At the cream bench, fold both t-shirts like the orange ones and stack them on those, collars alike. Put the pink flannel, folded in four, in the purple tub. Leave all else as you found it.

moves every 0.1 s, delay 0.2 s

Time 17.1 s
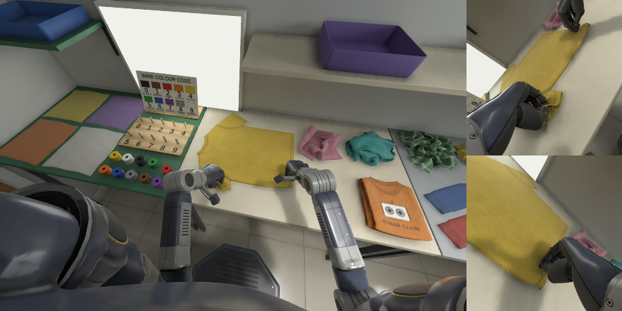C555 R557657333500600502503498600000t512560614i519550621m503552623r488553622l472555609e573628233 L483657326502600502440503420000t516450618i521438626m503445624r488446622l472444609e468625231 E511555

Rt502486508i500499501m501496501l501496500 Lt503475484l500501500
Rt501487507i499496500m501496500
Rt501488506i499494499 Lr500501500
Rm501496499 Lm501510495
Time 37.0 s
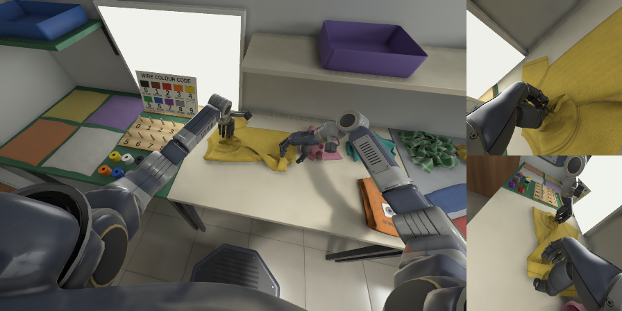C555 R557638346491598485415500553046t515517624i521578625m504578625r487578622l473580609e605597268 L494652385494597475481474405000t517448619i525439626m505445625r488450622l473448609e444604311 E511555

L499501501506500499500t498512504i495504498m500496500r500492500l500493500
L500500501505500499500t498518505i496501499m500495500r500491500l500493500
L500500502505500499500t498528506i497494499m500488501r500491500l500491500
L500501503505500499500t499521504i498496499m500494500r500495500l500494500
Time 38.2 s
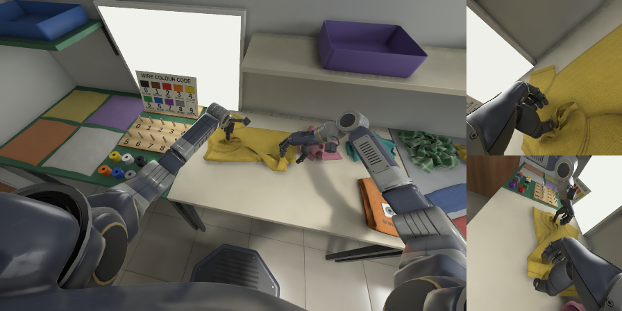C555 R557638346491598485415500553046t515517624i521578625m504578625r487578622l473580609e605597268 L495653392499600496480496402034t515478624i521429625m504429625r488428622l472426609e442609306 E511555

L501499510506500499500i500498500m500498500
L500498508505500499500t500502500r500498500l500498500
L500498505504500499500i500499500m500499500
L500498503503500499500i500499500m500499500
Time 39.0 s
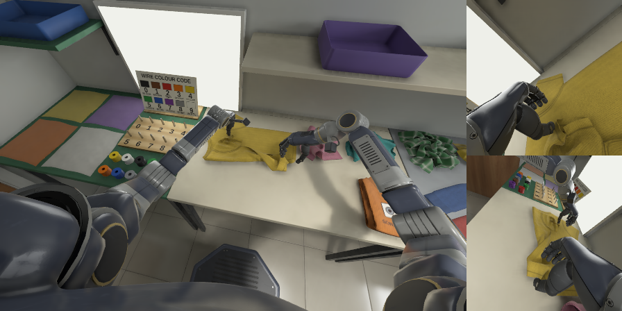C555 R557638346491598485415500553046t515517624i521578625m504578625r487578622l473580609e605597268 L496653399502600510480510403042t515482624i521425625m504425625r488424622l472422609e442610306 E511555

L497486500i500499500r500499500
L496484500501500500500i500499500m500499500r500499500l500499500e495496504
L495483500502500499500t500501500e494495504
L495482500i500499500m500499500r500499500l500499500e495496503
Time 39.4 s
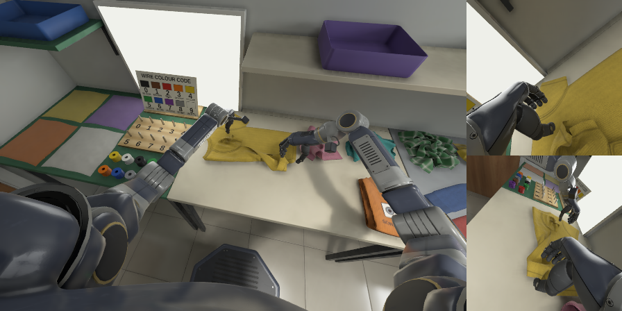C555 R557638346491598485415500553046t515517624i521578625m504578625r487578622l473580609e605597268 L495648400502599512480512403045t515483624i521424625m504423625r488423622l472421609e441610306 E511555

L495480500
L495481500
L497487500
hold
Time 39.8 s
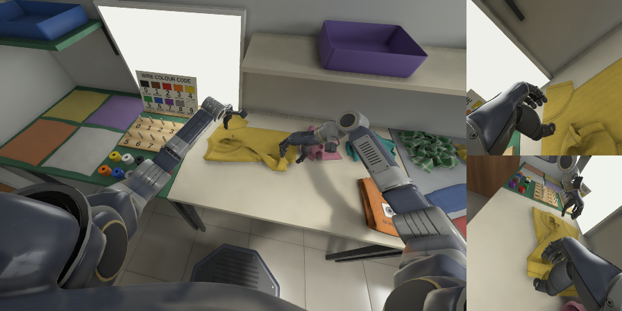C555 R557637346491598485415501553046t515517624i521578625m504578625r487578622l473580609e605597268 L493640400503599514480514403047t515484624i521423625m504422625r488422622l472420609e439608307 E511555

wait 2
Rt501499500i500501500m500499500
Rt500493501i498508501m500490497r500494498l500499500
Rt500483501i496518501m501475480r501477487l502484498
Rt500476499i495523499m502469461r502466467l506463482
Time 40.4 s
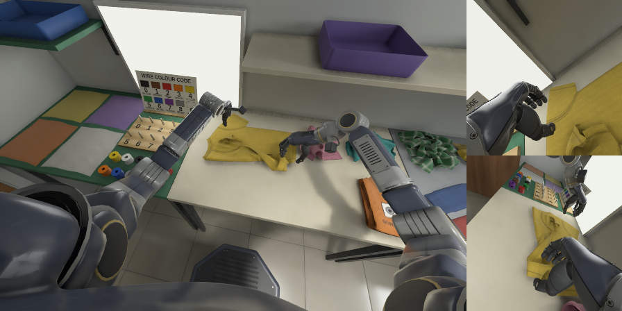C555 R557637346491598485415500553046t515516624i521578625m504578625r487578622l473580609e605597268 L492637401503599514480514403047t515484624i521423625m504422625r488422622l472420609e438607307 E511555

Rt500478498i496519497m502479457r502471453l506463463
Rm501491471r502485463l505478457
Rm501499489r501497482l501494472
Rm500499496l500500489
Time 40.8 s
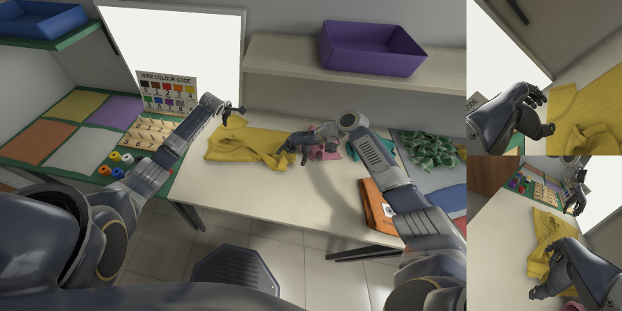C555 R557637346491598485415500553065t515493624i516602625m506545587r489543589l478544590e605597268 L492637401503599514480514403047t515484624i521423625m504422625r488422622l472420609e438607307 E511555

Rm500500498r500500498l501500498
Rr500500498l501500498
Rr500500498l500500498
Rr500500498
Rr500500498l500500499
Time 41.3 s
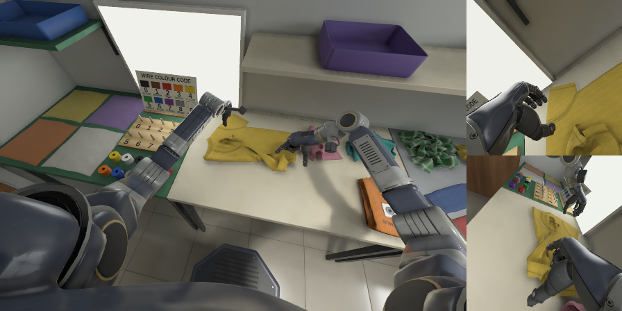C555 R557637346491598485415500553072t515487623i515606624m506544574r490540569l479538561e605597268 L492637401503599514480514403047t515484624i521423625m504422625r488422622l472420609e438607307 E511555

Rl500501499
R499500499501499500500
R499500499501497499500t500502501i500499501r500501499 L499499498
R499500499501496499500 L499500497499500500500
R498501500502495499500t500503501i500497501 L499500496
R498502500503494499500t500509503i500491503m500500499r500500499l500500499 L500500496499500501500
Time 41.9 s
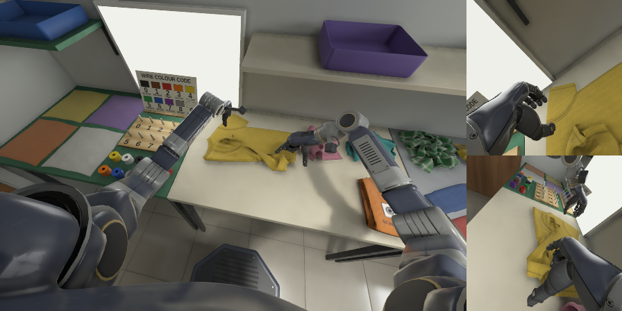C555 R557638346492599486414500551072t515488623i515606624m506544574r490540567l479539560e605597269 L492637400503599514480514403047t515484624i521423625m504422625r488422622l472420609e438607307 E511555

R498503500503493499500t500504501i500497501m501500500 L500502495498500501500
R497505500503493499500t500507502i500496501m500500499 L500503494497500501500
R497506500503493498500t500501499i500501499m500500501 L500503493
R497506499503493498500t500502499 L501503493498500500500
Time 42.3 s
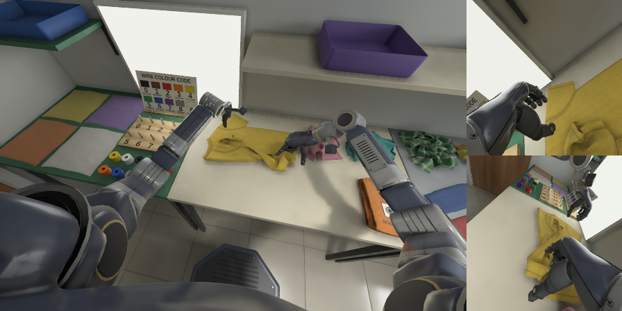C555 R556639346495599488410500543060t515495625i515597626m506544574r490540566l479539559e604597270 L492638399502599511480511403047t515484624i521423625m504422625r488422622l472420609e438607307 E511555

R497506499503494499500i500499499r500500501l500500501 L500504492497500500500
R497507499503494499500t500503500i500497500 L500504492497500500500
R497508500503494499500t500505500i500496500 L500505492498500501500
R496509500503494499500t500505500i499496500 L501509491498500501500
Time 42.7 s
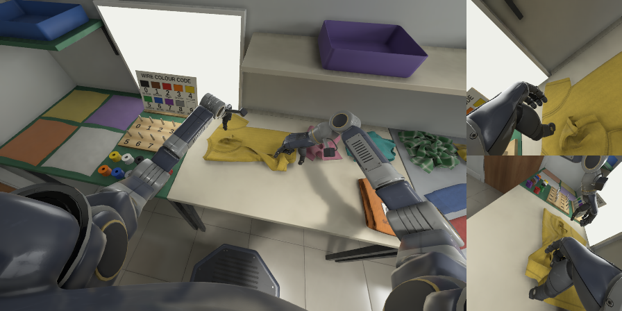C555 R555642346498600492406500533058t515497624i515597626m506544575r490540566l479539559e603598271 L493640396502600507480507402047t515484624i521423625m504422625r488422622l472420609e438608306 E511555

R496510500503495499500t500504500i500492500 L502512490497500501500
R497509500503495499500t500504500i500496500 L502514491497500500500
R497508499502496500500t500505500i500497500 L501513492498500500500
R497507499502497500500i500497500e499499502 L501510493498500500500
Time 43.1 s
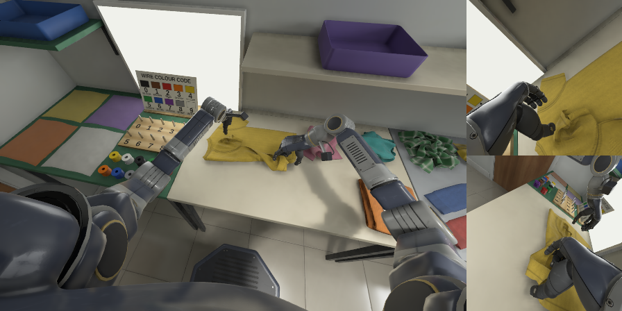C555 R554646347500600497403501525049t515503624i515590626m506544575r490540566l478539560e601599272 L493644392500600503480503402047t515484624i521422625m504422625r488422622l472420609e439610305 E511555

R498505499t500504500 L500507495
Rt500504500i500497500 L500504497
Rt500505500i500496500m500500499r500500499l501500499
Rt501518498i501483498m500500497r500500497l501500498
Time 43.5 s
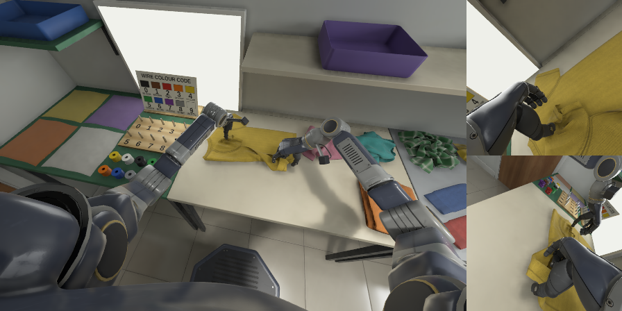C555 R553649347500600500402500520042t515508624i515586626m506544575r490540566l478539560e601599272 L494649390500600500480500402047t515484624i521422625m504422625r488422622l472420609e439611303 E511555

Rt500504500i500496500m500500499r500500499l500500499
R500500499t500498500i500502500m500500501r500500501l500500501
R500502499t499492501i499508501l500500501 L500500499
R499503499t500497500i500502500 L500502498
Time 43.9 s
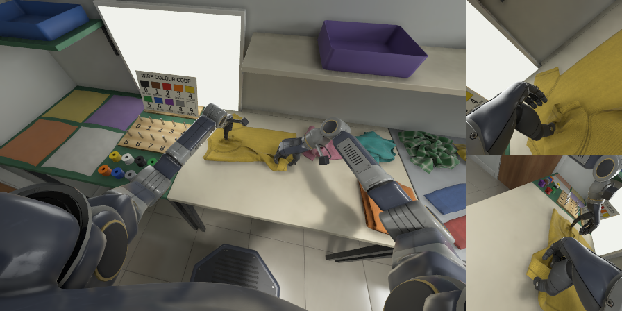C555 R553649347500600499402500521024t516520624i516574625m506544573r490540565l479539558e601599272 L494649390500600500480500402047t515484624i521422625m504422625r488422622l472420609e439612303 E511555

R499505499 L501504498
R500507499t500503500i500497500 L501505498
R500509498t500508499i500494499m500500499r500500499 L502507497
R500510498t500504500i500496500m500499500r499500500 L502508497
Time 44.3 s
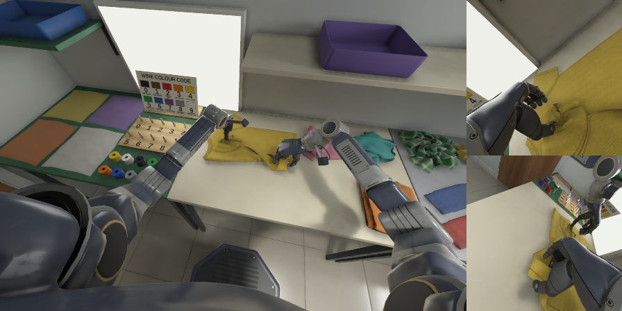C555 R553651347500600499402500521034t515513624i515580626m506544574r490540566l479539560e600600272 L494650389500600500480500402047t515484624i521422625m504422625r488422622l472420609e439612303 E511555

R500509498t500507499i500493499m500500499r500500499 L501507497
R500507499t501511498i501489498m500500497r500500497l500500497 L501505498
R500505499t500502500i500497500m500501500r500501500l501500500 L501504498
R500503499t500496501i500504501m500500502r500500501l500500501
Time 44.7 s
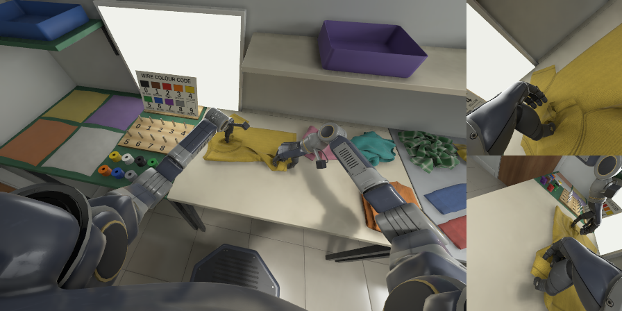C555 R553655347500600499402500521025t515519624i515575625m506543574r490540566l479539560e599601271 L495654388500600500480500402047t515484624i521422625m504422625r488422622l472420609e440613302 E511555

Rm500500502 L500501499
R499501499i499506501m500500501
R499501499t500498500
Ri499505500
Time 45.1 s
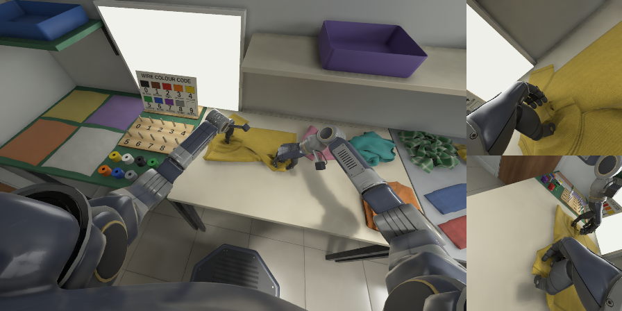C555 R553657347500600500402500521023t515520624i516572625m506544574r490540566l479539560e599602271 L495655388500600500480501402047t515484624i521422625m504422625r488422622l472420609e440613301 E511555

hold
Rt500502500i499500500 Lt500499500r500503500l500503500
R500501499500500500500t500507499i501493499m500500499r500500499l500500499 L499499499501500500500t500493499i500503500m500502499r500506500l500506500
R500501499501500501500t500504500i500497500m499500500r500501500l501500500 Lt500495500i500504500m500504500r500504500l500503500
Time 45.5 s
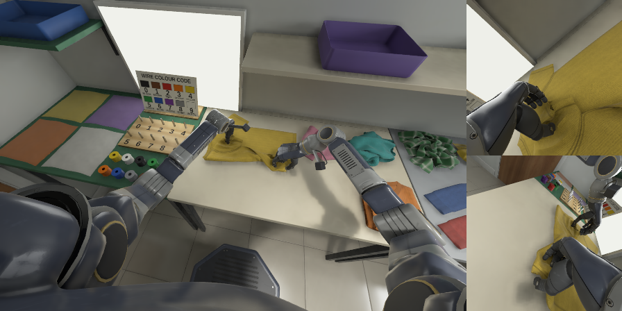C555 R553657347500600500402500521026t515519624i515575625m506544574r490540566l478539560e599602271 L495655388500600500480500402047t515484624i521422625m504422625r488422622l472420609e440613301 E511555

R500501499t500505500i501495500m499500500r500501500 L500500499501500500500t500499500i500502500m500502500r500503500l500503500
Rt501518496i502482496m500500498r500500498l500500498 L500499499t501485497i500508499m500504499r500503500l500503500
Rt503530490i504470490m501500497r500500497l500500497 Lt502471492i500515497m500508498r500504500l500504500
Rm501500497 Lt502470491i499516497m500509498
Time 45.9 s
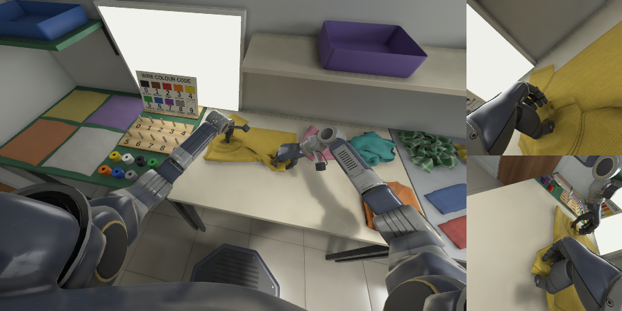C555 R553657347499600501402498521018t515525624i515571625m506543574r490541566l479539559e599603271 L495655388500600502480502402039t515479624i521426625m504425625r488427622l472425609e440614301 E511555

Rt501510497i501491498m500500498r500500498 Lt499510503i500497501m500499501r500501500l501500500
R499499499t500507499i501494499l501500499 Lm500498502r500499500
Rt500498501i500502501m500500501r500500501l501500501 Lt498523506r500499500
Rt499489503i499510503m500500502r500500502l500500502 Lt499509501
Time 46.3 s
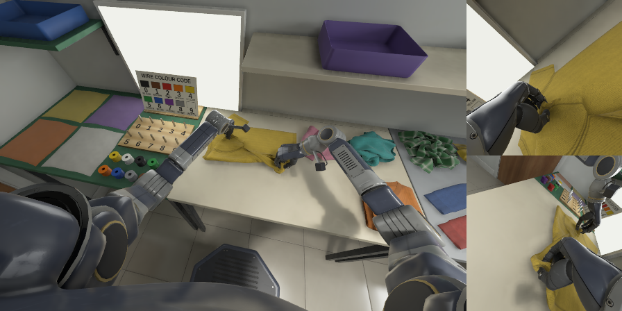C555 R553657347499600500402499521000t516539621i517555622m506543570r490540563l479539557e599603270 L495655388500600502480502402015t516462621i521435624m504431624r488430622l472428609e440614301 E511555

Rt499487503i498512503m500499503 Lt500502500
Rt499488502i498512502m500500502r500500502l500500502
Ri499510502m500500502r500500502
Rt500496500i499508501
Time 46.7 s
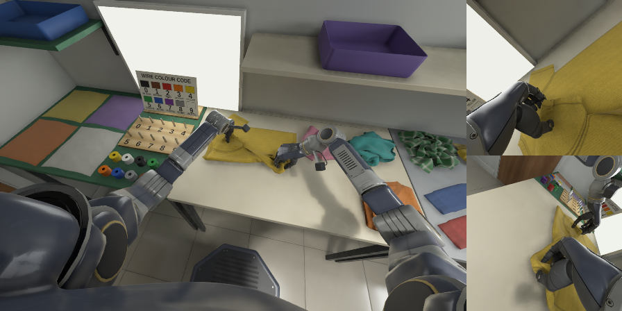C555 R553657347499600501402499521009t515529624i516564625m506543573r490540564l479539558e599603271 L495655388500600502480502402032t515477624i521430625m504430625r488429622l473427609e440614301 E511555

Rt500500501i499505501 Lt500499500m500501500r500501500
Rt500504500i500498500 Lt501495499i500502500m500502499r500506500l500506500
R499501499t501513498i501488498m500500498r500500498l500500499 Lt501484497i500507499m500504499
Rt502522494i503479494m500500497r500500497l500500497 Lt502476493i500512497m500507498
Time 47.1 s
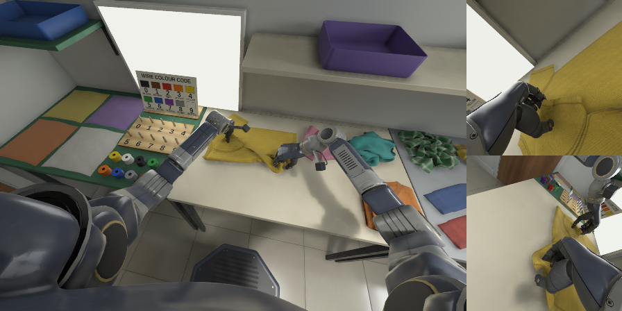C555 R553657347499600501402499521017t515524625i515570626m506543574r490540566l479539559e599603271 L495655388500600502480502402031t515476624i521430625m504430625r488430622l473427609e440614301 E511555

Rt502523492i503478492m500500497 Lt502478493i500512497m500507498r500502500l500503500
Rt500492502i499508502m500500502r500500502l500500501 Lt499512503i500496501m500498501r500497500l500497500
Rt500492503i499507503 Lt498516506m500497502r500501500l500500499
Rt500498501i500501501m500500501r500500501l500500501 Lt499509503i500496501m500498501r500504500l500504500
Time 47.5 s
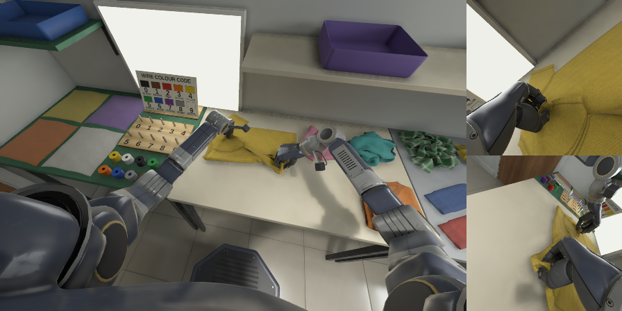C555 R553657347499600500402499521000t516540621i516556622m507543571r490540563l479539557e599603270 L495655388500600502480502402001t517455619i521440623m504438623r488435622l473434609e440614301 E511555

R499500499t500509498i501492498m500500497r500500497l501500497 Lt500504501i500500501m500501500r500501500l500501500
Rt500508498i501493498l501500497 Lt500502500m500501500
Rt500506499i500494499m500500497r500500497 Lt500501501i500502501m500503501r500500499l500500499
Rt501505498i501494498m500500497r500500497l500500498 Lt500494499i500502499m500501500r500503500l500503500
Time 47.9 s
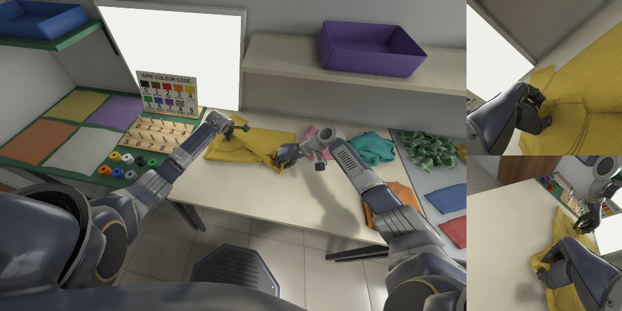C555 R553657347499600500402499521000t516538623i516557623m507543572r491540564l479539557e599603271 L495655388500600502480502402019t515469624i521435625m504435625r488437622l473435609e440614301 E511555

Ri501495499m500500497l500500498 Lt502482494i500508497m500504498r500504500l500504500
Rt500503499i500497499m500500497r500500497l500501498 Lt503475491i499512496m500506497r500504500l500504500
Rt500504499i500496499m500500497l500501498 Lt502478491i499511497m500506498
R499500499t501511496i502489496r499501498 Lt503478489i499513495m500507498
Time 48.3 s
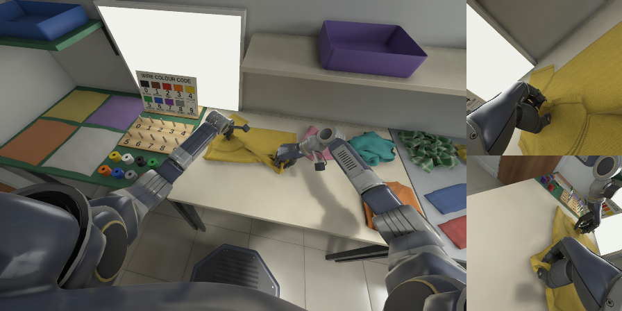C555 R553657347499600500402499521000t516539622i516556624m507543568r491540560l479539554e599603271 L495655388500600502480502402004t516458621i521441624m504438624r488439622l473437609e440614301 E511555

Rt502520492i503481492m500501498l500501499 Lt504476486i500517493m500506498r500501500l500501500
Rt504531484i506471484l500501499 Lt505474484i500520492m501507497r500502500l500502500
R499500499t504534481i504469480m500501498r500501499l500501499 Lm501507497
Rt505535480i500469480r500501498l500501499 Lt504475484i497521491m501508497r500502500l500502500
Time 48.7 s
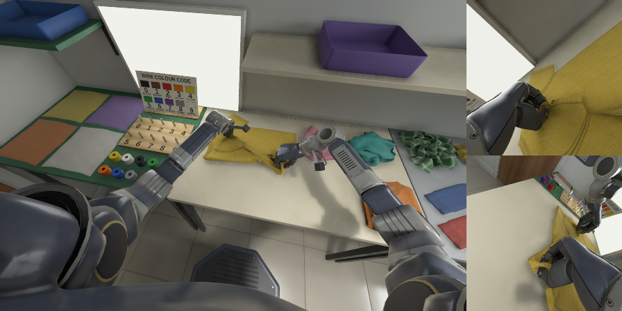C555 R552657347499600501402499521000t516540622i523553624m507544565r490541558l479541553e599603271 L495655388500600502480502402000t516451619i522440624m504442623r488441621l472439609e440614301 E511555

Ri505468478 Lt503475484i496522491r500502500l500502500
Rt510534480i506467478r500501499l500500499 Lm500509497
Rm500501499 Lt503474484r500502500l500502500
Rr500501499 Lr500502500
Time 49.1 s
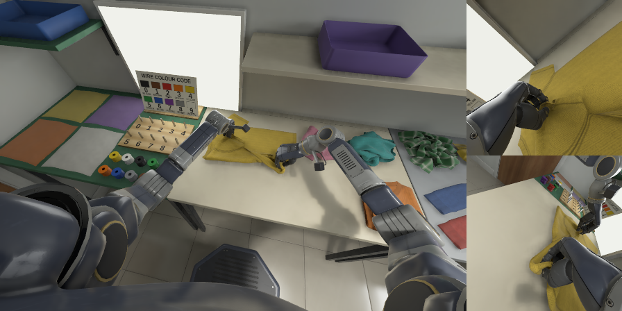C555 R552657347499600500402499521000t508544621i518551623m507545563r490542557l478542551e598603271 L495655388500600502480502402000t518449619i527441625m504443623r488444621l472442609e440614301 E511555

Ri506472481 Li490516493m501510496l500502500
Rt516526486i504480486 Li490516493m501511495r500502500
Rt517524487i504483488 Lt505479486i491517492
Lt506479486i493519491l500501500
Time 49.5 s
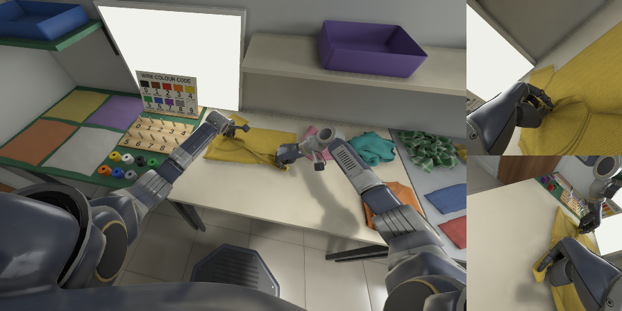C555 R552657347499600500402499521000t502552616i520538617m507546563r490543556l478542551e598603271 L495655388500600502480502402000t515444617i528444624m503442624r488446621l472444609e440614301 E511555

Ri504482487 Li493520491m502512495
Li491518492r500501500
hold
Lt506479485l500501500
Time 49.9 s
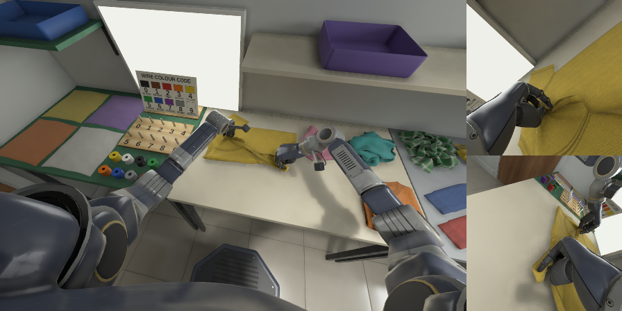C555 R552657347499600500402499521000t502553616i519538617m507546563r490543556l478542551e598603271 L495655388500600502480502402000t514444617i527445624m503442625r488447621l472445609e440614301 E511555

Lt505479486m502513494
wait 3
R500498499 L499496498
R500497499 L499491496500501500500
R500495498 L498486494
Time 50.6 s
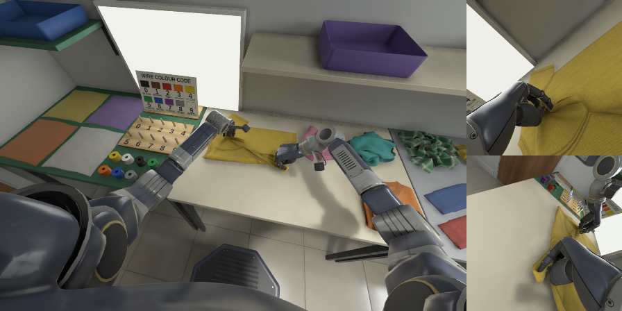C555 R552657347499600500402499521000t502553616i519538617m507546563r490543556l478542551e598603271 L495655388500600502480502402000t516443617i529447624m504442626r488448621l472446609e440614301 E511555

R500493498499500499500t517524487 L498483492499502500500e494497502
R500492497 L497480489499503500500
R500492497500499499500 L496478487499503500500
R501493496 L496479485499503501500
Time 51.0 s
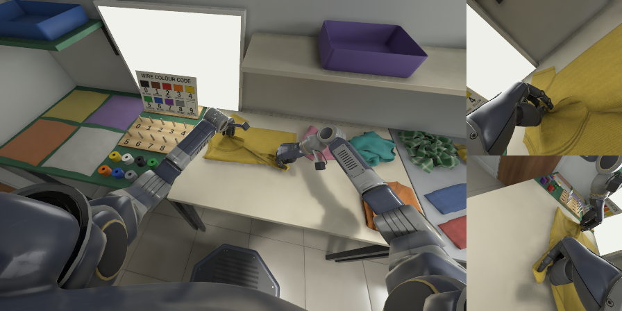C555 R552656347499600500402499521000t502553616i520538617m507546563r490543556l478542551e599602271 L495650386500600501478501402000t516443617i529447624m504442626r488448621l472446609e438614301 E511555

R501493496t517524486i504482486 L496481483499503501500
R502494495500501500500 L497482481500503500500
R502495494 L496482480500503500500
R502496493500502500500i504482487 L495482479500503500500
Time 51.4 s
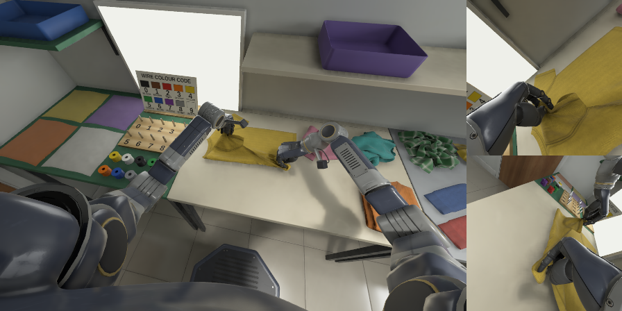C555 R553653346500600500402500520000t502554616i520538617m507546563r490543556l478542551e600602270 L493641380500600500474500404000t516443617i529447624m504442626r488448621l472446609e436614299 E511555

R502496493 L494483477500504500500
R502496492500502500500 L495484476499504500500
R502496491500503500500 L495486475499504500500e493502493
R503496491500503500500i504482486 L495488475500504500500e493503491
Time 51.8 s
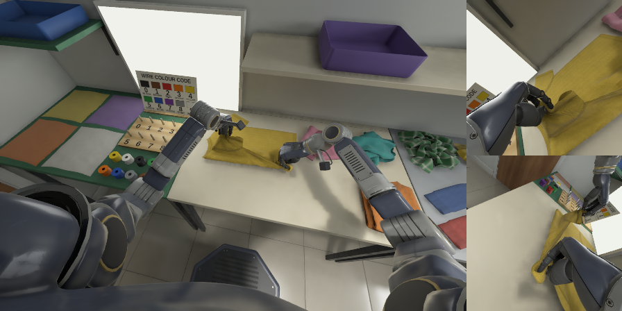C555 R554651343500600500403500523000t502554616i520537617m507546563r490543556l478542551e601602267 L491633371500600501469501405000t516443617i529447624m504442626r488448621l472446609e433616295 E511555

R503497491500502500500e505499493 L494489475500504500500
R502498492500502500500 L494492474499504500500
R502499492500502500500 L494495475500504500500
R502499491500502500500 L494497475500504500500
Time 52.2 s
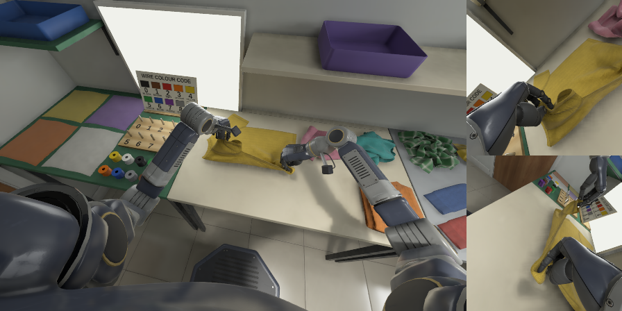C555 R555650340500600500404500526000t502554616i520537617m507546563r490543556l478542551e603603263 L489628360500600501463501407000t516443617i529447624m504442626r488448621l472446609e431618290 E511555

R502499491500502499500 L494499475500504500500
R502499491500502500500 L494501475501504500500
R502500491500502500500 L494502475501504500500
R502500490500503500500 L494502474501505499500
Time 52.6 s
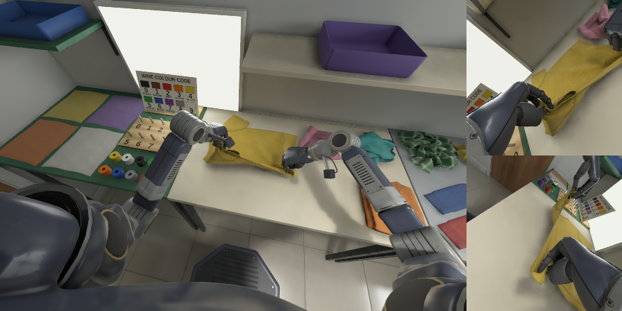C555 R556649336500600500405500530000t502554616i520537617m507546563r490543556l478542551e604605259 L487627349500600501458501409000t516443617i529447624m504442626r488448621l472446609e431623282 E511555

R501500490 L493503473502505499500e511512465
R501500490500502500500 L493505473502505499500e519512459
R502501490500502499500 L493506474502505499500
R502501491500502499500 L494506477502504499500
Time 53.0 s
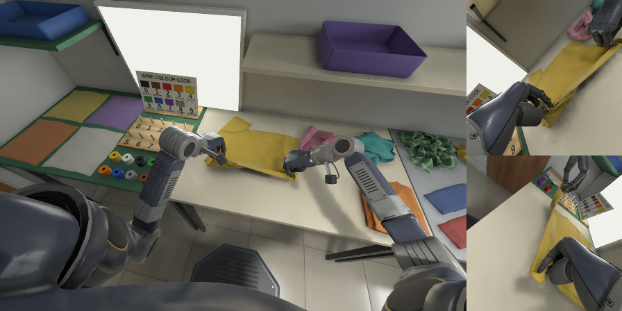C555 R556649333500600500406500533000t502554616i520537617m507546563r490543556l478542551e604607254 L484628338502600503452504413000t516442617i529447624m504442626r488448621l472446609e435628267 E511555

R501501492500502500500 L495506480502503499500
R501501494 L496505485502503499500r500501500
R502500496500501500500 L496504489501503500500
R501500498 L497503494
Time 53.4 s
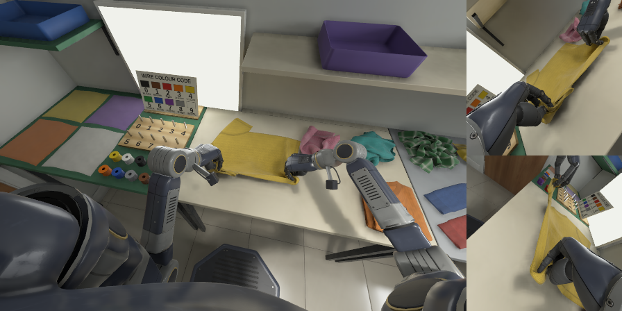C555 R557650329500600500407500536000t502554616i520537617m507546563r490543556l478542551e604608250 L482631329504600506447508416000t516442617i529447624m504441626r488448621l472446609e453630247 E511555

R500500499
L498499499
hold
hold
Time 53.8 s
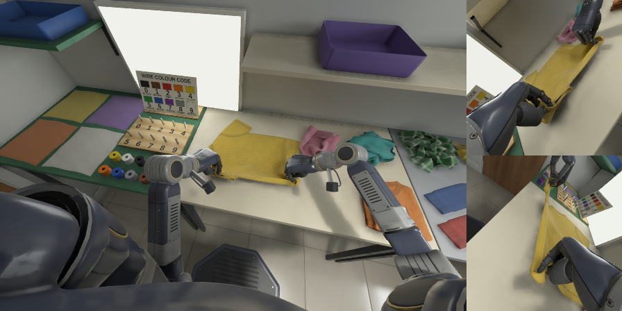C555 R557650328500600500407500537000t502554616i520537617m507546563r490543556l478542551e604609249 L482632326505600507445509417000t516442617i529447624m504441626r488449621l472446609e460629241 E511555

hold
R501499500499499500500 L500498503500499500500
R501499500497499501500 L502497507499498501500
R502499501495498501500 L503497511499497501500
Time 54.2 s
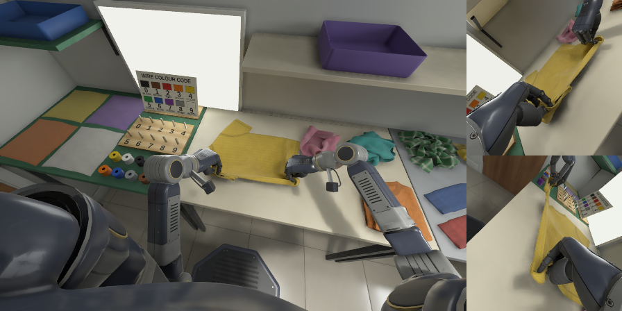C555 R557650328500600500407500537000t502554616i520537617m507546563r490543556l478542551e604609249 L481632326505600507445509417000t516442617i529447624m504441626r488449621l472446609e460629241 E511555

R503499502494497502500 L504497514498496501500
R503498502493497502500 L506497518497495502500
R503498502492496503500 L506497521497494502500e445491555
R503498503492496503500 L507497522497494502500
